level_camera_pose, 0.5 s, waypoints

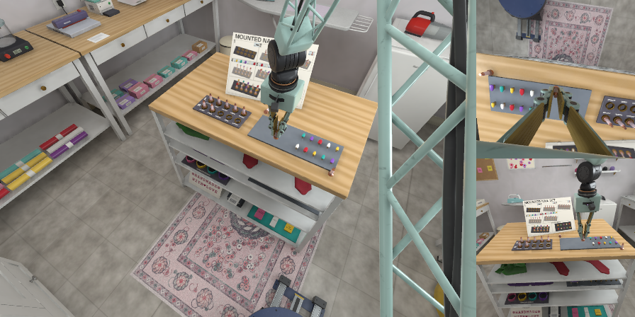R 158 656 635, 7 99 9, -86 2 51, 11. Camera 777, 0 80 60, 100 0 0
R540664409507599509414502551011

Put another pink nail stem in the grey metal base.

R504664441506599511414500551000
